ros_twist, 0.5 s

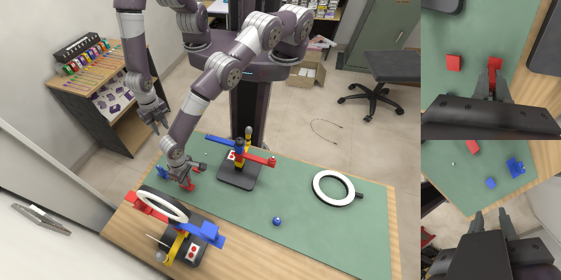R 434 -189 197, -1 0 -100, 93 -38 -1, 33. L 547 -42 60, 1 1 -100, 100 -1 1, 14. Base. Camera 806 265 765, -53 -33 -78, -41 90 -11

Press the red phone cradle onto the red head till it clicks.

right_twist: {linear: {x: 0.000, y: 0.000, z: 0.000}, angular: {x: 0.00, y: 0.00, z: 0.00}}
right_gripper: {position: 0.033}
left_twist: {linear: {x: -0.004, y: 0.010, z: 0.041}, angular: {x: -0.01, y: 0.01, z: 0.09}}
left_gripper: {position: 0.000}
cmd_vel: {linear: {x: 0.000, y: 0.000}, angular: {z: 0.000}}
